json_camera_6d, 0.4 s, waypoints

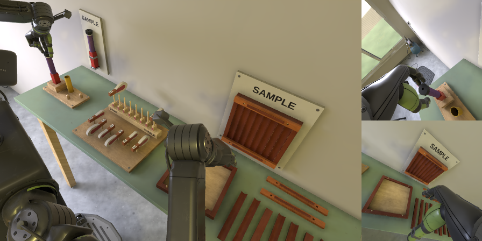R 64 125 617, -8 71 70, 74 -43 52, 96, tips 15 -12 123, 21 106 124, 4 106 125, -13 107 122, -28 104 102. L -578 -296 1036, -9 71 70, 76 50 -41, 39, tips 15 -20 124, 24 -74 125, 7 -74 125, -10 -40 66, -22 -40 60. Base. Camera 772, 9 -71 -70
{"right": {"position": [0.064, 0.125, 0.617], "rotation": [-0.669, -0.561, 0.489, 0.739, -0.426, 0.522], "gripper": 0.096, "thumb": [0.015, -0.012, 0.123], "index": [0.021, 0.106, 0.124], "middle": [0.004, 0.106, 0.125], "ring": [-0.013, 0.107, 0.122], "little": [-0.028, 0.104, 0.102]}, "left": {"position": [-0.578, -0.296, 1.036], "rotation": [0.643, -0.492, 0.587, 0.761, 0.499, -0.415], "gripper": 0.039, "thumb": [0.015, -0.020, 0.124], "index": [0.024, -0.074, 0.125], "middle": [0.007, -0.074, 0.125], "ring": [-0.010, -0.040, 0.066], "little": [-0.022, -0.040, 0.060]}, "base": [0.000, 0.000, 0.000]}

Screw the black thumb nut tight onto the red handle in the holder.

{"right": {"position": [0.064, 0.124, 0.617], "rotation": [-0.667, -0.565, 0.486, 0.739, -0.420, 0.527], "gripper": 0.096, "thumb": [0.015, -0.012, 0.123], "index": [0.021, 0.106, 0.124], "middle": [0.004, 0.106, 0.125], "ring": [-0.013, 0.107, 0.122], "little": [-0.028, 0.104, 0.102]}, "left": {"position": [-0.580, -0.297, 1.038], "rotation": [0.000, -0.700, 0.714, 0.996, 0.064, 0.063], "gripper": 0.040, "thumb": [0.015, -0.019, 0.124], "index": [0.024, -0.074, 0.125], "middle": [0.007, -0.075, 0.125], "ring": [-0.010, -0.040, 0.066], "little": [-0.022, -0.040, 0.060]}, "base": [0.000, 0.001, 0.000]}
